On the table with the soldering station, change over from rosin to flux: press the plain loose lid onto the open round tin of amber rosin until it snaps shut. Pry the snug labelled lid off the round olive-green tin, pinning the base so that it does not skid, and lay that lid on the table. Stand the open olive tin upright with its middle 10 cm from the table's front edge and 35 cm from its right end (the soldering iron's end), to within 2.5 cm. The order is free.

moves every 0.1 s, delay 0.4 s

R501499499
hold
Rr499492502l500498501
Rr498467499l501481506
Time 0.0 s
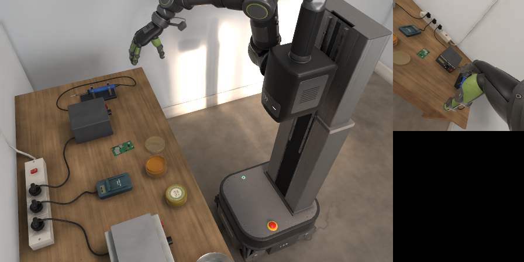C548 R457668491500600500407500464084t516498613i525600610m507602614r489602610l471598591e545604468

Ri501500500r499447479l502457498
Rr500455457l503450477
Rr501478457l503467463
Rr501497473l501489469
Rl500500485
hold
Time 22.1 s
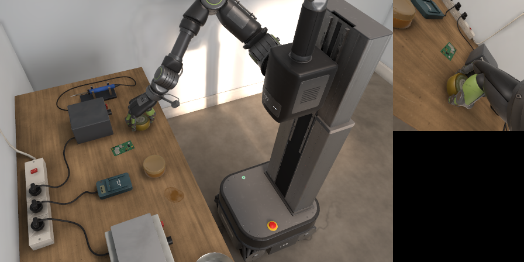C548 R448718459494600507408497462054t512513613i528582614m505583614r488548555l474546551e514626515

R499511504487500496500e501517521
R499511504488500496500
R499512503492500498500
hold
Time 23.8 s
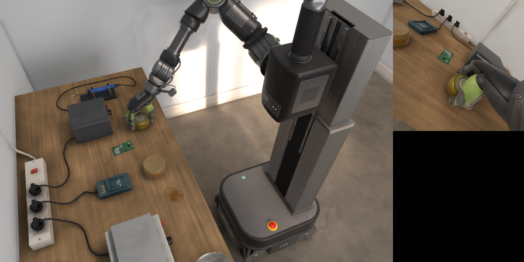C548 R448717460502598481408494462056t511512612i529583614m504585614r488548555l474546551e516628522

R499495500506500502500t504497501i498507498m502504500r500497504l500499502
R499494501512500503500t502502501r500499504l500499504
R499494502515500504500r500500504l500499503
R499494502516500504500l500499503
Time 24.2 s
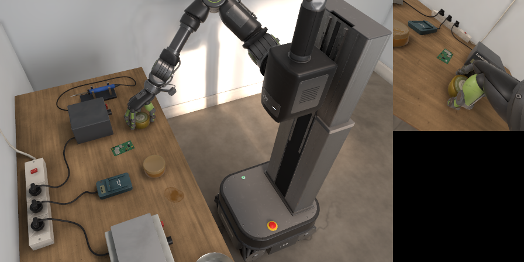C548 R448717461502598480408494462067t512506612i528587613m504591614r488548556l474546552e517627522

R498494502516501504500t500502500
R499495502515501503500
R500497501510500502500e499496490
hold
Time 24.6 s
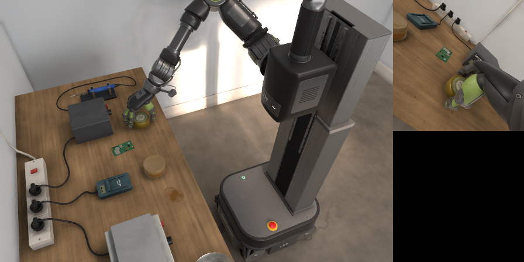C548 R448715462499600493408496462074t516503613i526591612m506596614r488546562l474544556e517624518

hold
Rt500503500i500496501m500497500
Rt500509500i500494501m500491500
Rt500511500i500494501m500489500
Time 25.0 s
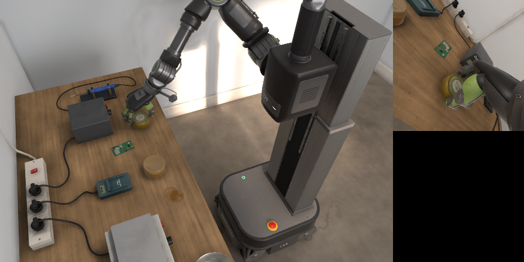C548 R447714463495599511407500462072t516505613i526591612m506596614r488547564l474544558e517620511

Rt500501500i499500500m500495500
Rt500501500i500501500
Rt502518499i499492501m500494500r500500499l500500499
Rt503536493i499483501m500485498r500500498l500500498
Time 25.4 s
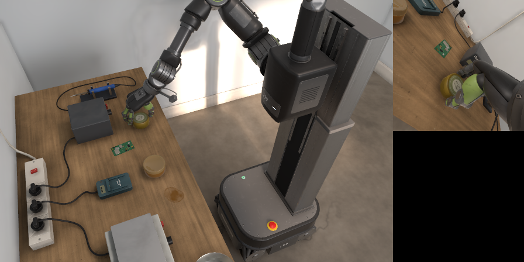C548 R447714463495599513408500462066t516508613i526588613m506592614r488547564l474544558e517620512

Rt505547486i499477500m500478496l501500498
Rr500500498l501500498
Rt506546484i498477499m500478495r500500498l501500498
Rt506542487i498480499m499480496r500500498
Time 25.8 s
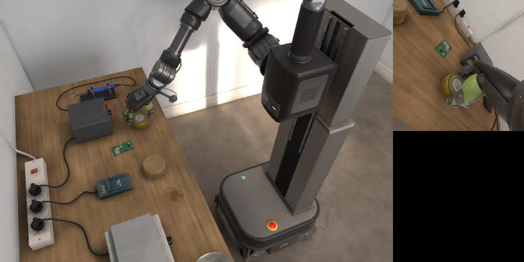C548 R447714463495599513408500462061t516510613i526588613m506587614r488547563l474544558e517620512

Rt505535491i498484500m499484497r500500498l500500498
Rt505527495i498488500m500488498r500500498l500500498
Rt505521497i498491500m500491499r500500498
Rt504516499i499493501m500493500r500500498l500500498
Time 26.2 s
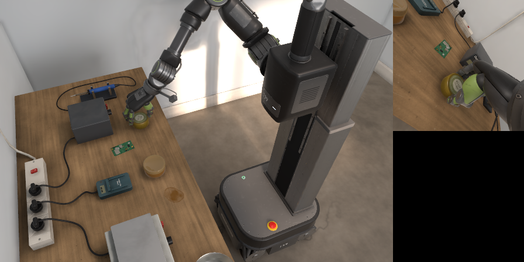C548 R447713463495599513408500462057t514512613i527585613m507585614r488547561l475544555e517620512

Rt502515499i499494501m500494500r500500498
Rt501521497i499490501m500491499r500500498l500501499
R501500499t502530494i499485501m500486498
Rt503534492i499483500m500485497r499501499
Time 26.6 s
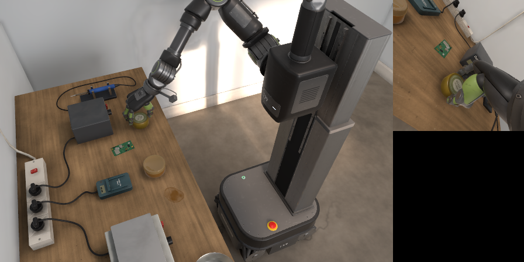C548 R447714463495599513408500462058t515511613i526586613m506585614r488547559l475544553e517620512

Rl499501500
Rr500501499
Rt504533493i499485500m500486498
R501495499t503531493i499486500
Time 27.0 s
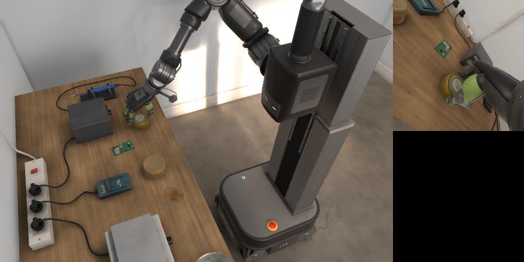C548 R447714463495599513408500462059t516511613i526586613m506585614r488547557l475544551e517620512

R501489499t503530494i499487500m500487498
R504483493t503528495i498488501m500488499
R511481482t503527496m500489499
R518485468
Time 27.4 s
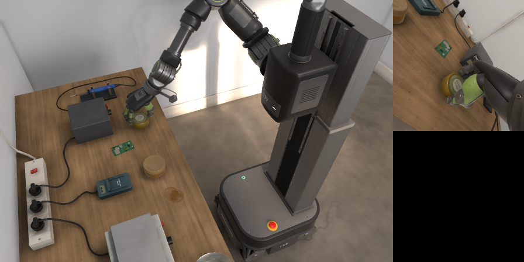C548 R447714463495599513408500462058t516511613i526585613m506585614r488548555l474545551e516620512

R525493457t503525496i499488501
R526505455t503524497i499489501m500490499
R522516462t503523497i499490501m500491499
R515522475
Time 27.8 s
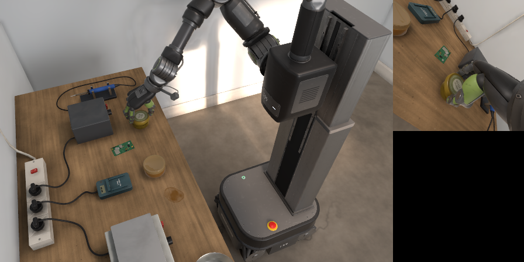C548 R449707459494599513408500462058t516511613i526586613m506585614r488548555l474545551e519618511

R507522488t503524497
R503518496t503528496i499488501m500489499
R501513499t503529495i499487501
R501508500t503530494m500488498
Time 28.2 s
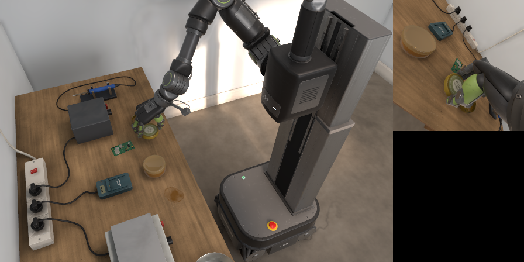C548 R458711442495599513408500462059t516510613i526586613m506585614r488548555l474545551e517615500

hold
hold
Rt504529495m500489498
Rt504527496i499489501m500490499
